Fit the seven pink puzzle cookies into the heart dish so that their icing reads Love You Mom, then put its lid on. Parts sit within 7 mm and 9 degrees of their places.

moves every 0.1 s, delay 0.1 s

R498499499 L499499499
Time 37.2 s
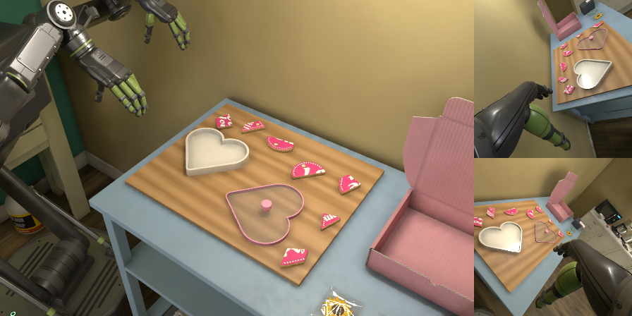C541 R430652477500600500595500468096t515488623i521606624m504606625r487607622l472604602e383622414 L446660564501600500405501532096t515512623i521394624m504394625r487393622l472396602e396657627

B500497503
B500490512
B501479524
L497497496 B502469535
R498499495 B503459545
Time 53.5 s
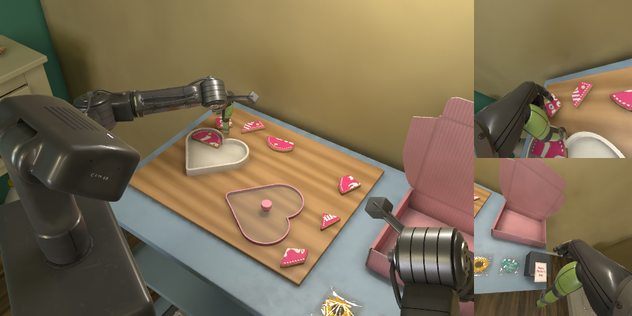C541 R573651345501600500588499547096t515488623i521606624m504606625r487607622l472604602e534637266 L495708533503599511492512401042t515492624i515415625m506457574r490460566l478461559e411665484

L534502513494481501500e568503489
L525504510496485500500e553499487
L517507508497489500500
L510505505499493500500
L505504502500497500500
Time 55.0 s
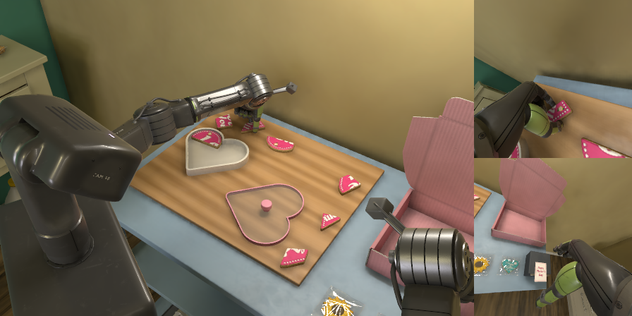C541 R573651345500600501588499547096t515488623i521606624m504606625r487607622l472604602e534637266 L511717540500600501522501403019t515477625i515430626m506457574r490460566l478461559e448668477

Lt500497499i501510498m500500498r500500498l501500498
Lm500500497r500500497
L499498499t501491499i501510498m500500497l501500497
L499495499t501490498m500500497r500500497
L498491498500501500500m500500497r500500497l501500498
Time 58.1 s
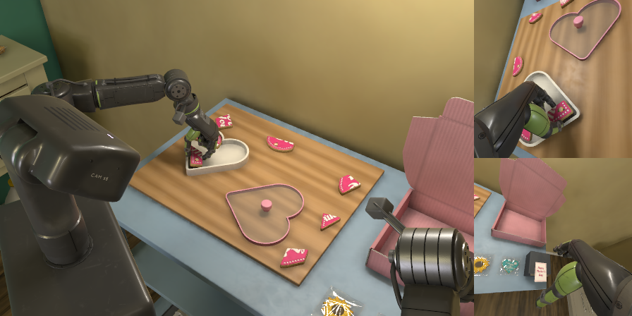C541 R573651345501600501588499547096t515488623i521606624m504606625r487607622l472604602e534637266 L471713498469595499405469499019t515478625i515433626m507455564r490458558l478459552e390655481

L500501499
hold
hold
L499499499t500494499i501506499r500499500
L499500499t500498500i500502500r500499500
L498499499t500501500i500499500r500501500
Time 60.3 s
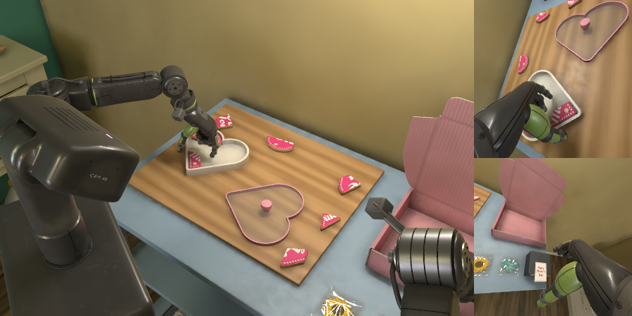C541 R573651345501600501588499547096t515488623i521606624m504606625r487607622l472604602e534637266 L472709499472596496405471490053t515499625i515407625m507456575r490460566l479460559e389654480

L547492515503469493500e534515508
L552496516504466493500e541515507
L554498515506465493500
L554500515507464494500
L553502515507464495500
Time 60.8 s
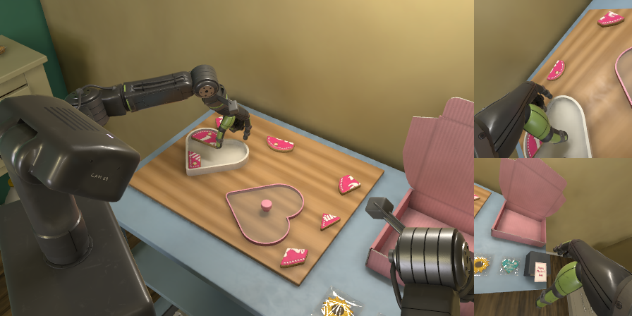C541 R573651345501600500588499547096t515488623i521606624m504606625r487607622l472604602e534637266 L499707507489599490424485437053t515500625i515407625m507456575r490460566l479461560e410663484

L552504514508466496500
L546508512507470497500
L537510510506476498500
L524509507505484499500
L512506503504491500500
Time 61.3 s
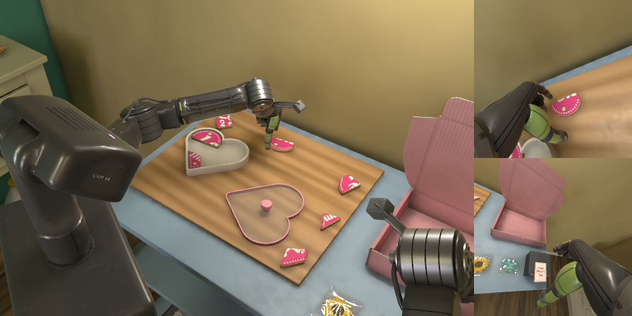C541 R573651345500600501588499547096t515488623i521606624m504606625r487607622l472604602e534637266 L526710515500600498471498404053t515500625i515407625m507456575r490460566l479461560e442669479

L504503501502496500500
hold
hold
hold
hold
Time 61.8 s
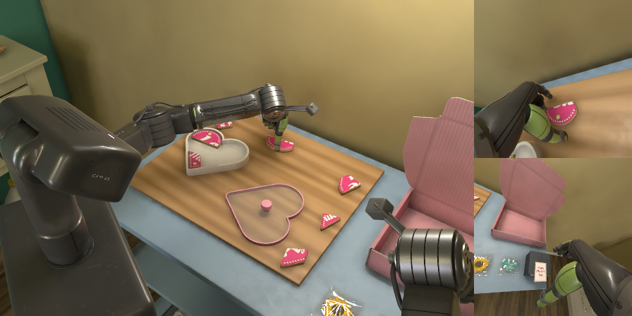C541 R573651345501600501588499547096t515488623i521606624m504606625r487607622l472604602e534637266 L530712516500600501480502402053t515500625i515407625m507456575r490460566l479461560e448670476

hold
L498499500
L498500500
hold
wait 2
L500506500t500489500i500513500
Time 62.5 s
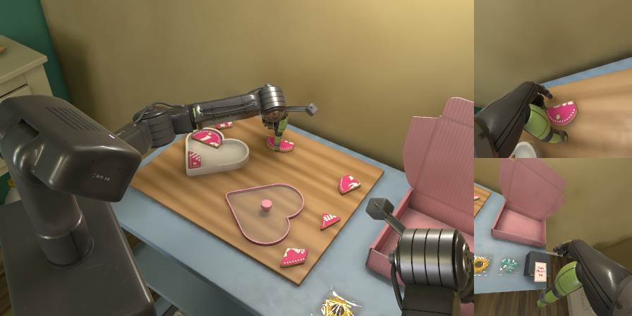C541 R573651345500600501588499547096t515488623i521606624m504606625r487607622l472604602e534637266 L529712516500600501480502402053t515500625i515407625m507456575r490460566l479461560e448670476

L500512500
L499511499t500490500i500512500
L499506499t500491500i500512500
L499502499t500491500i500505500
Lt500491500i500505500
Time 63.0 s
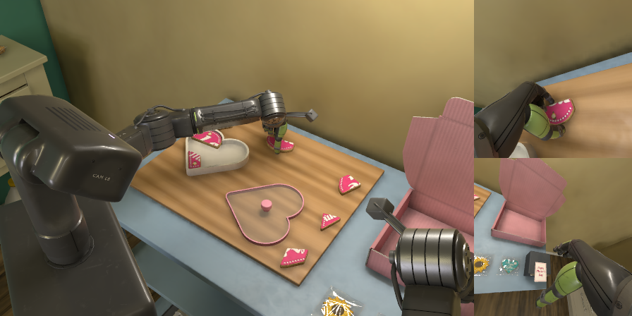C541 R573651345500600501588499547096t515488623i521606624m504606625r487607622l472604602e534637266 L530717516500600501479501402031t515486625i515424625m507456575r490460566l479461560e448672476

L499499500t500501500
Lt500499499i501509499m500500497r500499498l500499498
Lt500498499r500500497l501500497
Lt500493499i501509499m500500497l501500497
L499495499t501491499m500500497r500500497l501500497
L499491499m500500497r500500497
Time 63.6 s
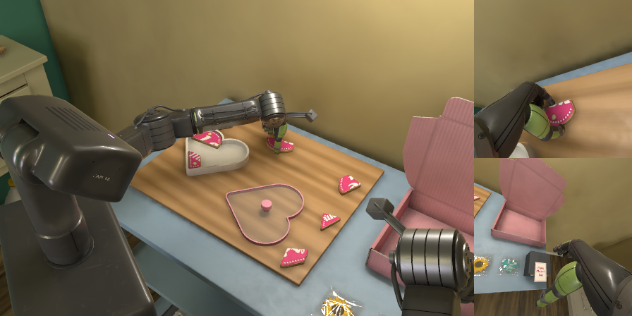C541 R573651345500600501588499547096t515488623i521606624m504606625r487607622l472604602e534637266 L529717516500600501479501402030t515487624i515427625m507456572r490460564l479461558e448672476

L497489499500506500500m500500497r500500497l500500498
L494489499499514500500m500500497r500500497l500500498e485494508
L490488499498523501500e476492511
L488488498498530502500m500500497l500499498e472492511
L486491497498535502500r499499498
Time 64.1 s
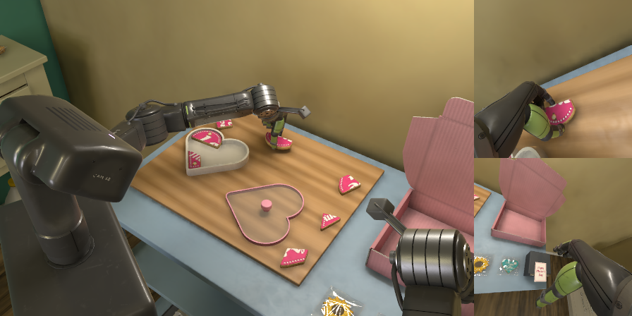C541 R573651345500600501588499547096t515488623i521606624m504606625r487607622l472604602e534637266 L527712516499600500460500408029t515486624i515427625m507456567r491460560l479461554e441669479

L486493497498537502500
L487495497498537502500
L487496497499536503500m500499499r500498499l500499499
L487496497500535503500
L488496496500534502500
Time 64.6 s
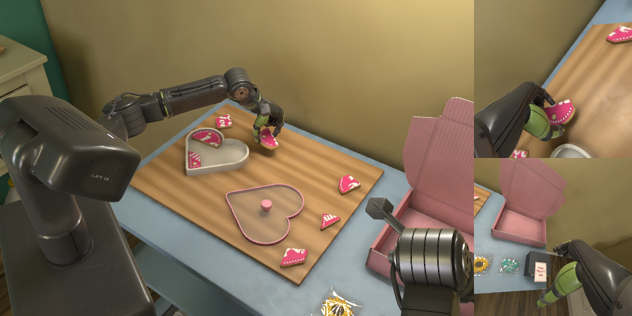C541 R573651345501600501588499547096t515488623i521606624m504606625r487607622l472604602e534637266 L520709515493600500412494454029t515486624i515427625m507456565r490459558l479459552e429667483

L487496496500534503500
L486497496500535503500
L487496496501537503500
L486496495502539503500
L485495495502540502500
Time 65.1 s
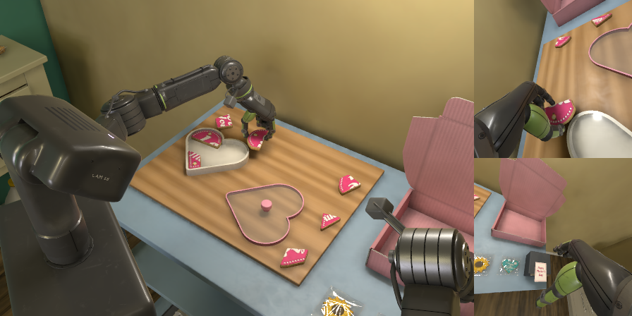C541 R573651345501600501588499547096t515488623i521606624m504606625r487607622l472604602e534637266 L513708513489599507402488517030t515486624i515427626m507455564r490458557l478459552e429666483

L485496495502540502500e515491498
L484496495503540502500
L484496495504540502500
L484496496504540501500
L484496496503540501500
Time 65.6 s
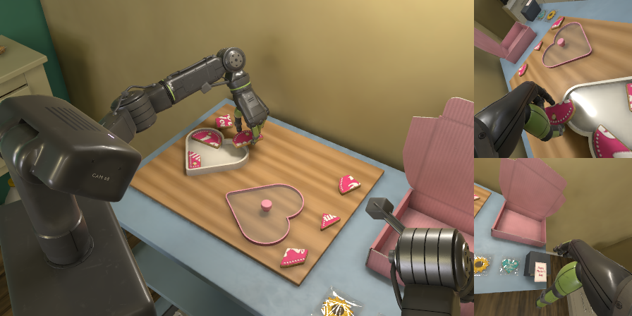C541 R573651345501600501588499547096t515488623i521606624m504606625r487607622l472604602e534637266 L505707512494598519442481579030t515486624i515427626m507455564r490458557l478459552e436662482

L483498496503540501500
L484500496504539500500
L486503496503534499500
L488505497502528500500
L491505498502519500500
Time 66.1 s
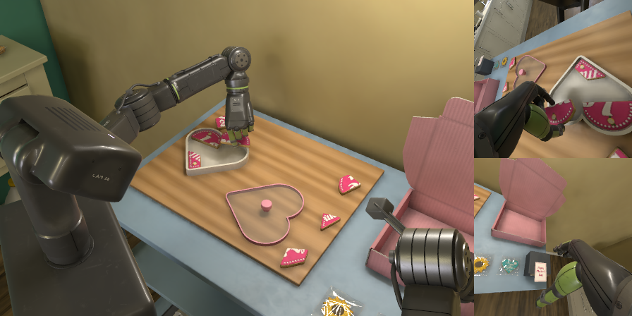C541 R573651345500600501588499547096t515488623i521606624m504606625r487607622l472604602e534637266 L497707510509597524509475596030t516486624i515427626m507455564r490458557l478459552e438661482

L495504499501511500500
hold
hold
L499499499
Le498496500
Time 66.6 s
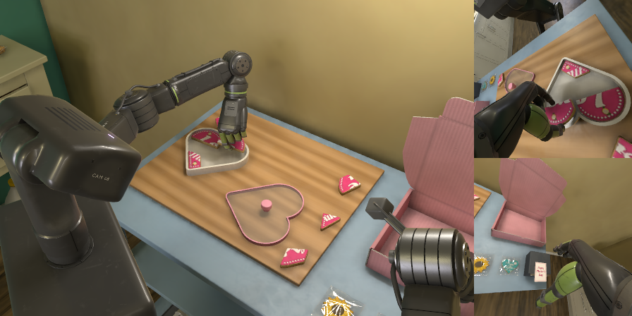C541 R573651345501600501588499547096t515488623i521606624m504606625r487607622l472604602e534637266 L495709510514596523528474592030t516486624i515427626m507455564r490458557l478459552e437662482

hold
hold
L500500498500502500500
L500503497499504501500
L500505497
